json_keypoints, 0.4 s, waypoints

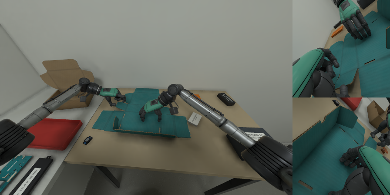R 513 37 17, 2 1 -100, -5 100 1, 71, tips 16 2 124, 21 89 125, 4 88 125, -12 90 122, -28 92 108. L 599 240 35, 8 -34 -94, -19 92 -35, 27, tips 16 -19 106, 16 -77 108, 6 -44 74, -10 -41 66, -22 -39 60. Base. Head 7 29. Camera 170 12 452, 77 11 -63, 12 -99 -2
{"right": {"points": [511.1, 36.0, 136.7, 515.5, -8.5, 16.4, 510.8, 82.5, 17.1], "thumb": [15.6, 2.5, 124.2], "index": [20.7, 89.4, 125.2], "middle": [4.4, 88.0, 124.9], "ring": [-12.4, 89.9, 121.7], "little": [-27.6, 91.5, 108.4]}, "left": {"points": [589.1, 281.8, 147.0, 594.2, 261.8, 26.5, 603.2, 219.2, 42.9], "thumb": [16.2, -18.7, 105.8], "index": [16.1, -77.0, 108.0], "middle": [6.3, -43.5, 74.2], "ring": [-10.1, -40.5, 66.2], "little": [-21.6, -39.2, 59.7]}, "base": [0.0, 0.0, 0.000], "head": [0.122, 0.497]}

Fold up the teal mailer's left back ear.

{"right": {"points": [512.1, 35.0, 125.8, 515.1, -1.5, 5.4, 511.1, 74.6, 6.3], "thumb": [14.6, 14.6, 124.3], "index": [21.7, 89.4, 125.2], "middle": [3.4, 94.2, 125.9], "ring": [-12.3, 90.1, 121.7], "little": [-27.3, 91.2, 108.2]}, "left": {"points": [591.0, 272.4, 146.4, 595.4, 251.5, 26.1, 604.4, 209.6, 42.4], "thumb": [17.2, -19.7, 104.8], "index": [16.1, -76.9, 108.0], "middle": [6.1, -43.5, 74.8], "ring": [-10.2, -40.9, 66.3], "little": [-21.3, -39.3, 59.7]}}
